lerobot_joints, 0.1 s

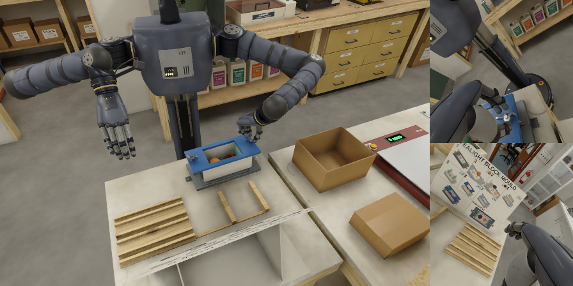R joints 93 53 -71 121 -108 86 -124, 499 -168 282, 0 1 -100, 98 20 0, 96, tips 15 -22 117, 21 117 118, 4 117 119, -12 117 115, -28 113 96. L joints 74 55 -77 105 118 -101 -101, 387 234 124, -1 1 -100, 90 44 -1, 20, tips 15 -29 124, 24 -63 126, 6 -64 125, -10 -43 57, -22 -41 52. Torso joints 742. Base. Camera 1110 -3 774, -74 10 -67, 17 98 -4
{"right_j1.pos": 93.4, "right_j2.pos": 52.8, "right_j3.pos": -71.3, "right_j4.pos": 121.3, "right_j5.pos": -108.0, "right_j6.pos": 86.3, "right_j7.pos": -124.3, "right_grip.pos": 100, "right_thumb_x.pos": 14.9, "right_thumb_y.pos": -22.5, "right_thumb_z.pos": 117.3, "right_index_x.pos": 20.9, "right_index_y.pos": 116.5, "right_index_z.pos": 117.6, "right_middle_x.pos": 4.2, "right_middle_y.pos": 116.9, "right_middle_z.pos": 119.2, "right_ring_x.pos": -12.5, "right_ring_y.pos": 117.2, "right_ring_z.pos": 115.4, "right_little_x.pos": -27.6, "right_little_y.pos": 112.8, "right_little_z.pos": 96.1, "left_j1.pos": 74.0, "left_j2.pos": 55.0, "left_j3.pos": -77.0, "left_j4.pos": 104.6, "left_j5.pos": 117.8, "left_j6.pos": -101.4, "left_j7.pos": -100.7, "left_grip.pos": 21, "left_thumb_x.pos": 14.6, "left_thumb_y.pos": -28.5, "left_thumb_z.pos": 124.3, "left_index_x.pos": 23.7, "left_index_y.pos": -62.9, "left_index_z.pos": 125.8, "left_middle_x.pos": 5.9, "left_middle_y.pos": -64.3, "left_middle_z.pos": 125.2, "left_ring_x.pos": -10.1, "left_ring_y.pos": -42.7, "left_ring_z.pos": 56.7, "left_little_x.pos": -21.8, "left_little_y.pos": -41.2, "left_little_z.pos": 51.6, "t1.pos": 741.8, "forward.pos": 0.0, "left.pos": 0.0, "turn_left.pos": 0.0}

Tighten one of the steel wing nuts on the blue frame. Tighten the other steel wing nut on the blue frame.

{"right_j1.pos": 93.5, "right_j2.pos": 52.8, "right_j3.pos": -71.3, "right_j4.pos": 121.3, "right_j5.pos": -108.0, "right_j6.pos": 86.4, "right_j7.pos": -124.3, "right_grip.pos": 100, "right_thumb_x.pos": 14.8, "right_thumb_y.pos": -23.4, "right_thumb_z.pos": 117.5, "right_index_x.pos": 21.0, "right_index_y.pos": 116.9, "right_index_z.pos": 117.6, "right_middle_x.pos": 4.2, "right_middle_y.pos": 117.3, "right_middle_z.pos": 118.4, "right_ring_x.pos": -12.5, "right_ring_y.pos": 117.8, "right_ring_z.pos": 115.7, "right_little_x.pos": -27.9, "right_little_y.pos": 114.2, "right_little_z.pos": 95.2, "left_j1.pos": 75.3, "left_j2.pos": 55.2, "left_j3.pos": -75.9, "left_j4.pos": 105.0, "left_j5.pos": 119.4, "left_j6.pos": -102.9, "left_j7.pos": -99.4, "left_grip.pos": 29, "left_thumb_x.pos": 14.7, "left_thumb_y.pos": -24.9, "left_thumb_z.pos": 124.4, "left_index_x.pos": 23.7, "left_index_y.pos": -68.2, "left_index_z.pos": 125.8, "left_middle_x.pos": 5.9, "left_middle_y.pos": -68.8, "left_middle_z.pos": 125.2, "left_ring_x.pos": -10.0, "left_ring_y.pos": -40.8, "left_ring_z.pos": 62.7, "left_little_x.pos": -20.8, "left_little_y.pos": -39.2, "left_little_z.pos": 57.6, "t1.pos": 741.8, "forward.pos": 0.0, "left.pos": 0.0, "turn_left.pos": 0.0}
